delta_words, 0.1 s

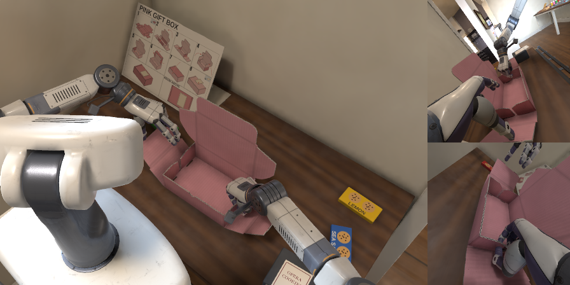R 56 1073 600, 1 100 2, -53 -2 85, 0, tips 16 36 106, 19 51 108, 6 45 63, -10 43 56, -22 42 51. L -170 952 758, 28 94 -21, -87 33 36, 96, tips 15 11 123, 24 -104 125, 6 -104 125, -10 -40 66, -22 -39 59. Base. Camera 1866, -1 79 61, 100 1 0

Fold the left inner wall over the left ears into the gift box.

R down 4 near 1 tipaway 0 open 1t505510496i501492494m500500500r500500500l500500500 L left 10 away 10 tipaway 0 close 22t500486501i500514501m500512500r500501500l501500500 B500500500
